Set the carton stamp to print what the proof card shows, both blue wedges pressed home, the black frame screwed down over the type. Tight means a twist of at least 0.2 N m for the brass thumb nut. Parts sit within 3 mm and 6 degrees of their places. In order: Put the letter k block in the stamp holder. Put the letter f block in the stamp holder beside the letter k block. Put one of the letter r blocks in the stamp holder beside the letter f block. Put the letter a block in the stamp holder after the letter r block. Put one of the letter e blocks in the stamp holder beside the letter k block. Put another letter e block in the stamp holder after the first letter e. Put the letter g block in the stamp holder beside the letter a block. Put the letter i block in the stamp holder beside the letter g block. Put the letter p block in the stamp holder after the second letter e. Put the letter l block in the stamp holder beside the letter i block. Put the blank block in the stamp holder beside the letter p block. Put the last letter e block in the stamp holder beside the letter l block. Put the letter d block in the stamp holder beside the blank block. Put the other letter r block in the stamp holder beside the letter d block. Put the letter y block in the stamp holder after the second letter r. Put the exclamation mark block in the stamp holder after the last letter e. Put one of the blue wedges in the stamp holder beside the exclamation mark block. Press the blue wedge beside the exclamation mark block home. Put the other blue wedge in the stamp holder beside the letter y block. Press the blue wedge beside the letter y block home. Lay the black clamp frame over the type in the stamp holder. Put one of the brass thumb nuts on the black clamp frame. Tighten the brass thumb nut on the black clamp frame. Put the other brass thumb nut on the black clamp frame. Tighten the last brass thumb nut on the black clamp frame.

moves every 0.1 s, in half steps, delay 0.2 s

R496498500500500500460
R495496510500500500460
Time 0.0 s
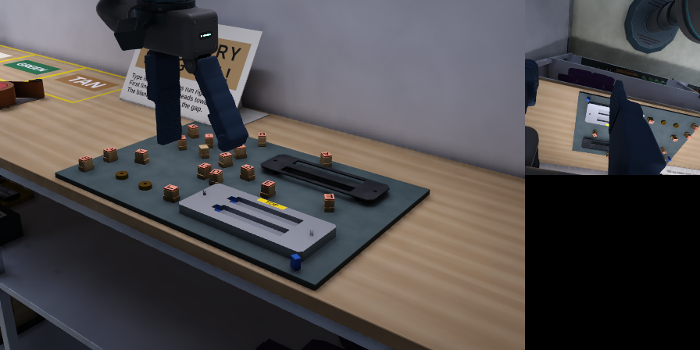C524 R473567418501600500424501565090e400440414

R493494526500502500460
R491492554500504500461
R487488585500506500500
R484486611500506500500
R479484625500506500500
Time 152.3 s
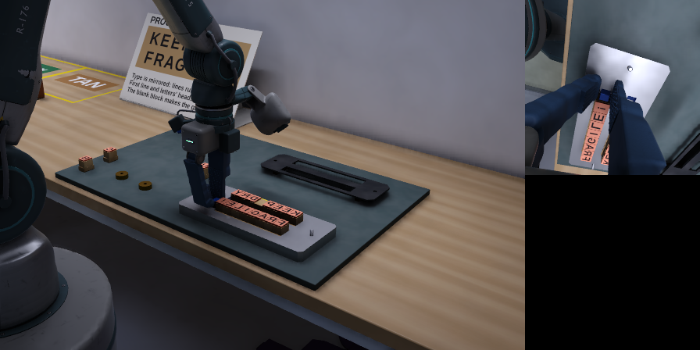C524 R480624491500600500562500579023e437487447

R500496500
R500490502
R498478502
R494472498
R489474489
R489486485
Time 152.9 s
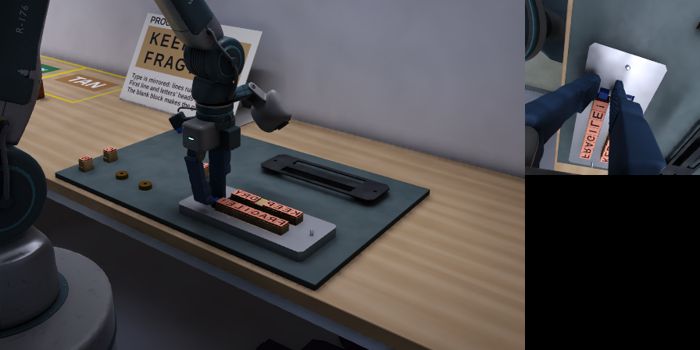C524 R480622492500600500561500579020e436487446

R491500489
R494510494
R498510498
R500508498
R498510498
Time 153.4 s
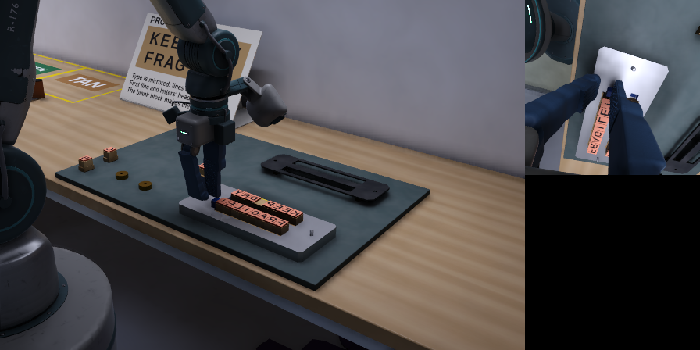C524 R478620490500600500561500579020e433486443

R498512498
R498516498
R498516498
hold
hold
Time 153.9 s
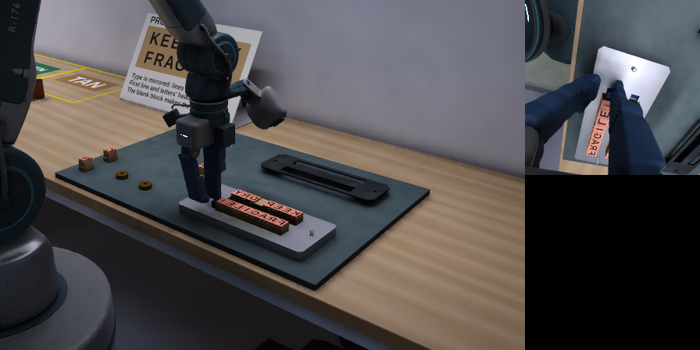C524 R478621490501600500561499579020e434486444

hold
R502504502
R504492506
R507480510
R506472508
R502476504
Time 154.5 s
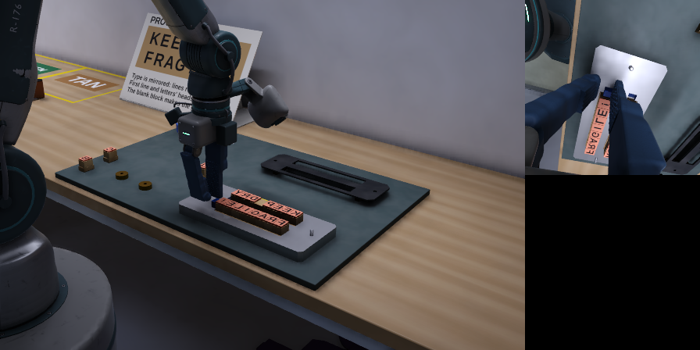C524 R479620491500600500561500579020e434486444

R500490500
hold
hold
R493498514500496500500
R488496535500490500500
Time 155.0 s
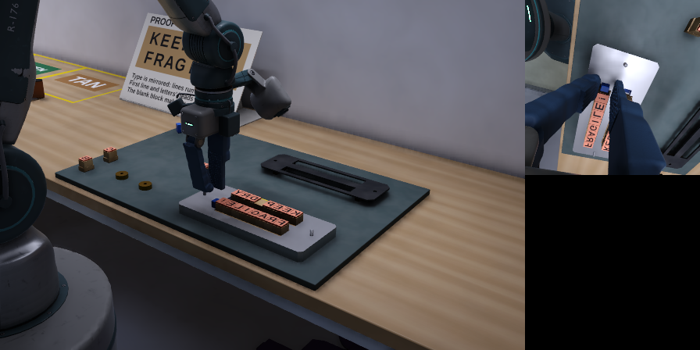C524 R480617492500600500561500579020e433485443

R482496565500482500500
R475494589500474500500
R470494606500470500500
R467494616500468500500
R467494620502466500500
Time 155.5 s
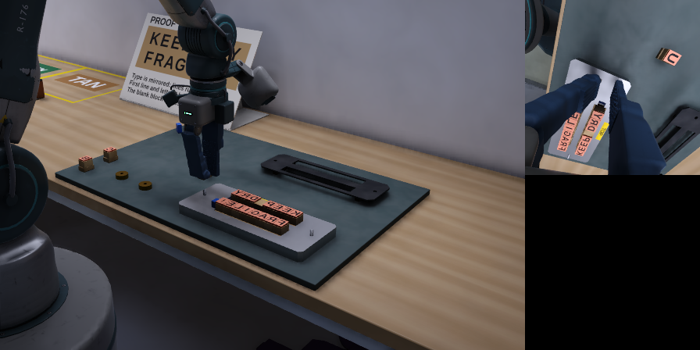C524 R475616507500600499549501587020e433488450

R467492620502466502500
R469492618502466502500
R469494618504466500500
R467494618504466500500
R467492620504466500500
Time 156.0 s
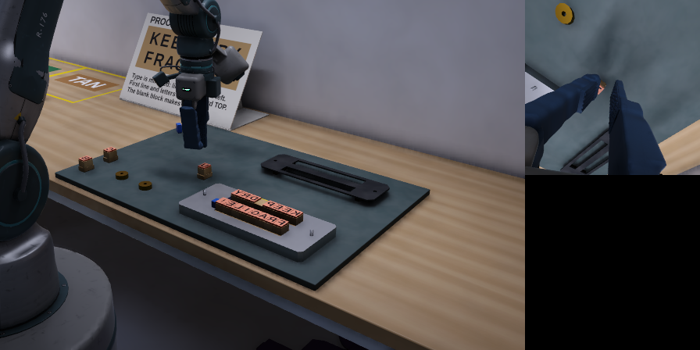C524 R467615540500600498520502598020e434496468

R469492620502466502500
R469492618502466502500
R469494618502466500500
R469496618504466500500
R472508611504468502500
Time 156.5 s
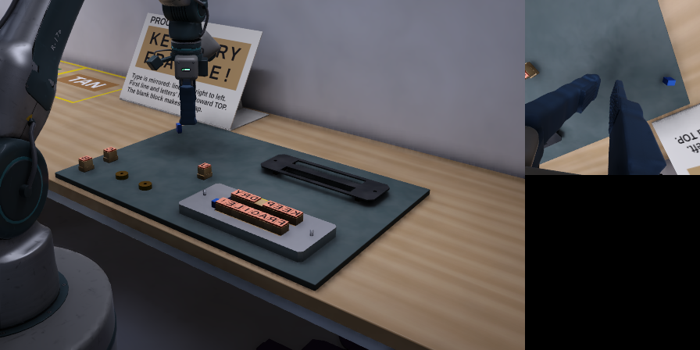C524 R459614572500600498488502599020e432510487

R476520595504472502500
R482526565502482500500
R490524535502490500500
R497512514
R502502502504498500500
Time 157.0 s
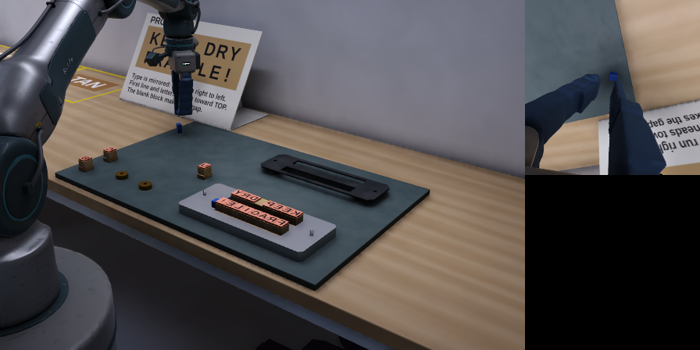C524 R453618597500600498465502594020e431532506

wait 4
R500496496
hold
hold
R500496496
hold
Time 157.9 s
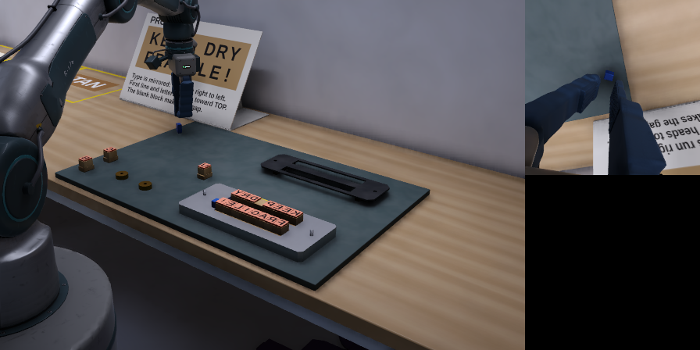C524 R453619598500600500464500593020e431534507

hold
R500512496
R502526496
R502534496500498500500
R500530496
R498516496500500500500
R500502496
